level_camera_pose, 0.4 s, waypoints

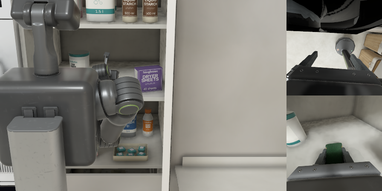R -156 525 1660, 13 42 90, 99 0 -14, 47. L -607 480 1256, 0 100 0, 100 0 1, 110. Camera 1788, 0 35 94, 100 -1 0
R461631665513542590599500486047 L348620564500600500600500501110

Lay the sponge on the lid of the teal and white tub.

R453619670514542590599500485046
